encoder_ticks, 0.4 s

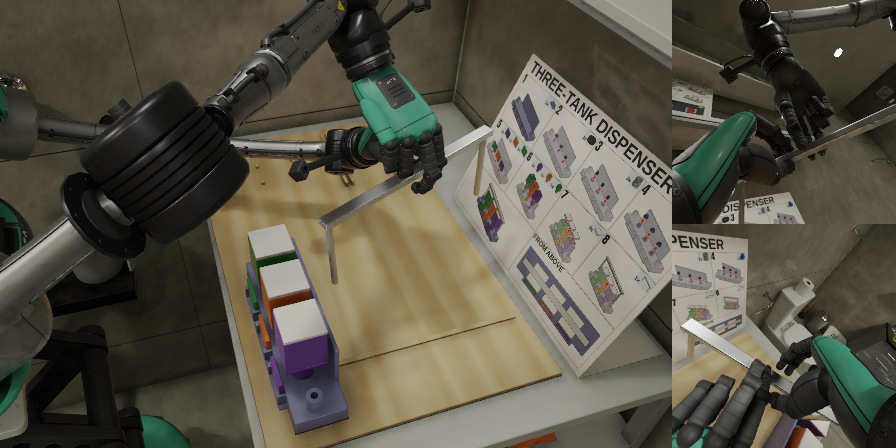R joints 133 9 -119 65 97 -104 121, 596 -117 276, 8 2 -100, 21 -98 0, 32, tips 15 23 125, 24 70 125, 6 70 125, -10 40 66, -21 39 60. L joints 66 10 -54 55 4 51 63, 631 -102 274, 23 -97 -1, -6 -1 -100, 5, tips 14 -36 125, 23 -54 125, 7 -57 125, -10 -42 56, -22 -41 51. Torso joints 231. Base. Camera 268 -615 729, 30 67 -68, 91 -41 0
3562,2151,696,2784,3149,867,3429,32,15,23,125,24,70,125,6,70,125,-10,40,66,-21,39,60,2804,2166,1439,2673,2099,2625,2763,5,14,-36,125,23,-54,125,7,-57,125,-10,-42,56,-22,-41,51,231,0,0,2048

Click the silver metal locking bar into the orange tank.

3562,2151,696,2785,3149,866,3429,20,15,30,125,24,65,125,6,65,125,-11,40,66,-21,39,59,2804,2167,1439,2674,2099,2623,2763,1,22,-59,116,22,-44,121,6,-47,120,-10,-42,57,-21,-41,51,231,0,0,2048
